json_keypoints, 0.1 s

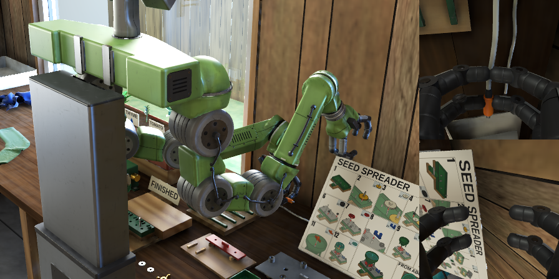R 593 -297 1151, 63 -12 -77, 77 -3 64, 41, tips 19 -28 131, 18 29 131, -18 29 131, -18 -29 131. L 574 -78 889, 16 -7 -99, 98 -7 16, 0, tips 18 7 129, 18 -6 130, -18 -11 129, -18 10 129. Base. Camera -746 -1068 1798, 65 65 -40, 72 -70 2
{"right": {"points": [517.0, -283.2, 1243.1, 569.2, -296.3, 1131.5, 616.3, -298.4, 1170.6], "thumb": [18.6, -28.3, 130.9], "index": [18.4, 28.9, 130.7], "middle": [-18.4, 28.7, 130.6], "ring": [-18.4, -28.7, 130.6]}, "left": {"points": [555.0, -69.1, 1007.7, 583.5, -78.7, 891.1, 563.8, -77.2, 887.9], "thumb": [18.5, 6.8, 129.4], "index": [18.4, -6.2, 129.9], "middle": [-18.4, -10.6, 129.0], "ring": [-18.4, 10.2, 128.8]}, "base": [0.0, 0.0, 0.000]}

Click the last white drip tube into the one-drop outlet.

{"right": {"points": [517.9, -263.5, 1243.2, 570.1, -276.7, 1131.6, 617.3, -278.8, 1170.9], "thumb": [18.5, -29.1, 130.4], "index": [18.4, 28.9, 131.3], "middle": [-18.4, 29.0, 130.7], "ring": [-18.4, -29.2, 130.7]}, "left": {"points": [543.4, -35.8, 1049.5, 587.5, -56.3, 939.4, 568.5, -55.2, 933.4], "thumb": [18.7, -14.5, 111.7], "index": [18.4, 25.4, 100.0], "middle": [-18.4, 20.9, 101.5], "ring": [-18.4, -20.3, 102.1]}, "base": [0.0, 0.1, 0.000]}
